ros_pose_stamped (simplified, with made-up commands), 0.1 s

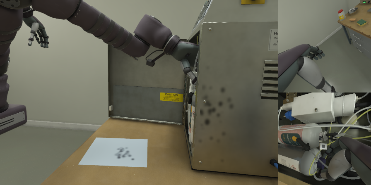R 88 -888 232, -56 -45 -70, 62 -78 0, 16, tips 15 18 140, 15 64 141, 7 35 80, -9 32 70, -22 31 63. L 482 -79 370, 0 0 -100, -100 0 0, 114, tips 15 24 137, 21 -109 141, 4 -109 141, -13 -110 136, -28 -111 118. Camera -511 -780 309, 97 15 -17, 16 -99 2
right_pose: {position: {x: 0.0882, y: -0.8876, z: 0.2321}, orientation: {x: 0.870, y: 0.303, z: -0.367, w: 0.130}}
right_gripper: {position: 0.0165}
right_thumb: {thumb_x: 0.0146, thumb_y: 0.0183, thumb_z: 0.1399}
right_index: {index_x: 0.0148, index_y: 0.0643, index_z: 0.1409}
right_middle: {middle_x: 0.0067, middle_y: 0.0352, middle_z: 0.0796}
right_ring: {ring_x: -0.0089, ring_y: 0.0320, ring_z: 0.0701}
right_little: {little_x: -0.0221, little_y: 0.0314, little_z: 0.0630}
left_pose: {position: {x: 0.4821, y: -0.0791, z: 0.3695}, orientation: {x: -0.707, y: 0.707, z: 0.000, w: 0.001}}
left_gripper: {position: 0.1142}
left_thumb: {thumb_x: 0.0150, thumb_y: 0.0244, thumb_z: 0.1374}
left_index: {index_x: 0.0211, index_y: -0.1092, index_z: 0.1406}
left_middle: {middle_x: 0.0040, middle_y: -0.1093, middle_z: 0.1405}
left_ring: {ring_x: -0.0126, ring_y: -0.1100, ring_z: 0.1359}
left_little: {little_x: -0.0281, little_y: -0.1111, little_z: 0.1181}

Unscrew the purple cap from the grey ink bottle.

right_pose: {position: {x: 0.0896, y: -0.8878, z: 0.2316}, orientation: {x: 0.875, y: 0.287, z: -0.371, w: 0.121}}
right_gripper: {position: 0.0000}
right_thumb: {thumb_x: 0.0166, thumb_y: 0.0353, thumb_z: 0.1359}
right_index: {index_x: 0.0169, index_y: 0.0483, index_z: 0.1349}
right_middle: {middle_x: 0.0067, middle_y: 0.0352, middle_z: 0.0756}
right_ring: {ring_x: -0.0089, ring_y: 0.0320, ring_z: 0.0661}
right_little: {little_x: -0.0221, little_y: 0.0314, little_z: 0.0600}
left_pose: {position: {x: 0.4822, y: -0.0793, z: 0.3693}, orientation: {x: -0.707, y: 0.707, z: 0.000, w: 0.001}}
